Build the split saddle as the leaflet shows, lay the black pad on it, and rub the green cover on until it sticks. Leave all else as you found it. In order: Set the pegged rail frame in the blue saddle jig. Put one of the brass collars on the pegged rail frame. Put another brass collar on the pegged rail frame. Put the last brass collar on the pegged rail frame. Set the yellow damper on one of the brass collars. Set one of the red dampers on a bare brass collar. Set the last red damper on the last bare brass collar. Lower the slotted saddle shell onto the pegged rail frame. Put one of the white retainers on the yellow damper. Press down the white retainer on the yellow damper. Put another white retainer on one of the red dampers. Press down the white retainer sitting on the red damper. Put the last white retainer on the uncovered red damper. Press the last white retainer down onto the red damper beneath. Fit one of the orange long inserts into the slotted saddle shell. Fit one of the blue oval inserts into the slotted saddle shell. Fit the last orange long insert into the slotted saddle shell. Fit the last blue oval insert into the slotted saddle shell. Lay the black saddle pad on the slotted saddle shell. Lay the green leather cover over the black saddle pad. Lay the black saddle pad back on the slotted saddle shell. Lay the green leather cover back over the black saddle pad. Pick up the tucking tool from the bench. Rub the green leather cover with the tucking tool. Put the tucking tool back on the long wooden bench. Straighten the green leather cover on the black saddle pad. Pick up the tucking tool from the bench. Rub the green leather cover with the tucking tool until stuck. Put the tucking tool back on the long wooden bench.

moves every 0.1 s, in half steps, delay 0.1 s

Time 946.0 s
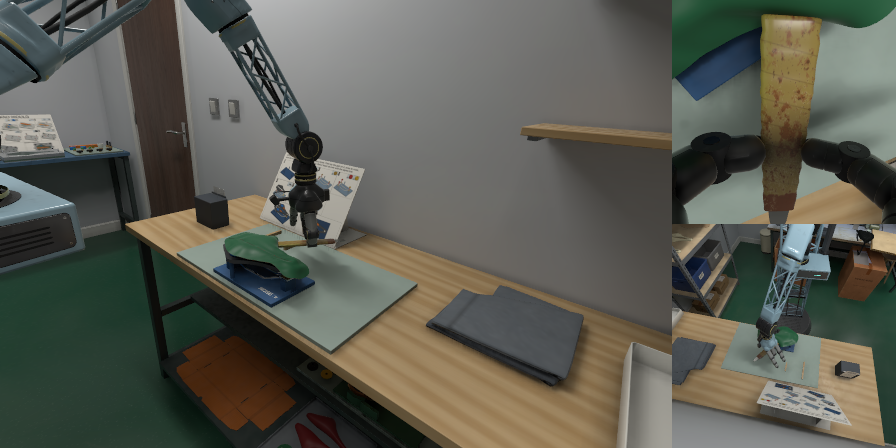C521 R486603482507600502476500597025t500474658i530626656m500523661r470627655e419441449

hold
hold
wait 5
R506498502
R513496501
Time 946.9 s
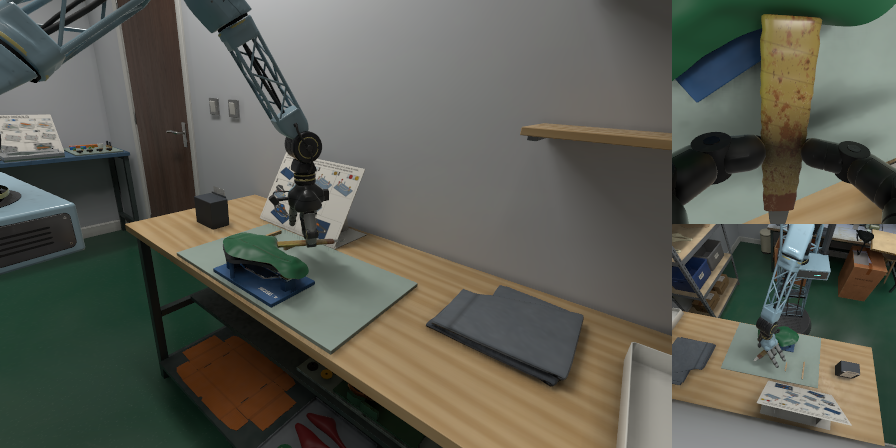C521 R486603482507600502476500597025t500474658i530626656m500523661r470627655e419441449

R526492504e505508503
R536486506e509508501
R541474507500492500500e513500491
R543462503500484500500e515492481
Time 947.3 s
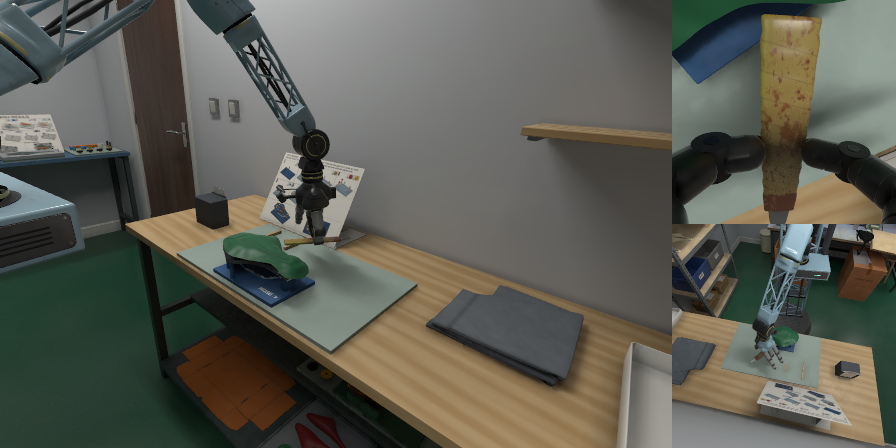C521 R493600483507600502474500597025t500474658i530626656m500523661r470627655e421442449

R543456492500476500500e519484470
R542458482500474500500e522482465
R527474484500482500500e516488475
R509490494e505494489
